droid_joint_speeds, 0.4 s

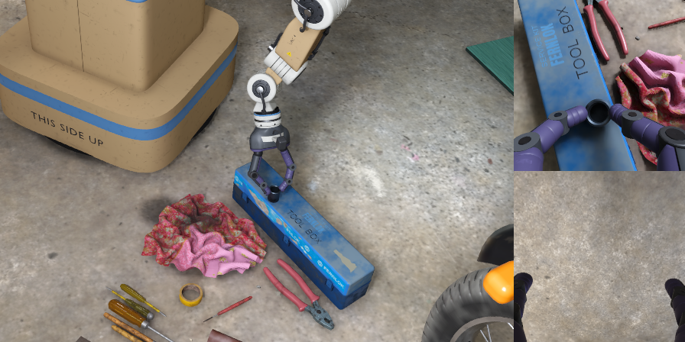R joints 111 24 -92 60 -84 -2 36, 561 -280 358, 0 0 -100, 0 100 0, 126, tips 0 -74 146, 0 74 147. L joints 42 70 -113 96 32 -47 -144, 223 541 134, 34 36 -87, 72 -69 0, 20, tips 0 17 145, 0 -19 146. Torso joints 6. Camera 1317 871 1343, -66 -23 -71, -42 90 10

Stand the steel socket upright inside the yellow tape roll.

[0.00, 0.00, 0.00, 0.00, 0.00, 0.00, 0.00, 0.00, 0.000, 0.000, 0.000, 0.000, 0.000, 0.000, 0.04, 0.20, 0.00, 0.30, 0.08, -0.06, -0.17, 0.96, 0.000, 0.000, 0.000, 0.000, 0.000, 0.000, 0.000]
